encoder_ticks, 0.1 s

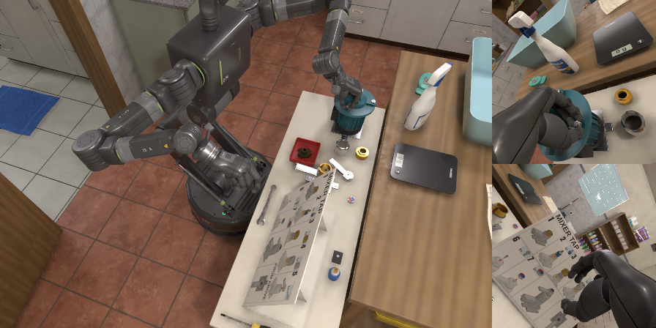R joints 110 106 -92 136 69 -51 9, 386 -393 1071, 42 -20 -88, 86 41 32, 35, tips 15 22 125, 24 72 126, 6 72 125, -10 40 66, -21 39 60. L joints 108 34 -107 112 64 -91 113, 487 150 973, -1 0 -100, -83 -56 1, 6, tips 15 -35 124, 24 -56 126, 6 -56 125, -10 -42 59, -22 -40 54. Torso joints 284. Base. Camera 708 -831 1976, -33 46 -82, 85 53 -4
3302,3251,1005,3597,2836,1467,2153,35,15,22,125,24,72,126,6,72,125,-10,40,66,-21,39,60,3273,2430,833,3320,2781,1007,3332,6,15,-35,124,24,-56,126,6,-56,125,-10,-42,59,-22,-40,54,284,0,0,2048

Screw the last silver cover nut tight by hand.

3303,3250,1006,3597,2836,1465,2153,36,15,21,125,24,72,126,6,71,125,-10,40,66,-21,39,60,3286,2558,817,3384,2731,1263,2968,0,16,-43,122,23,-51,124,7,-55,124,-10,-42,59,-21,-40,54,284,0,0,2048
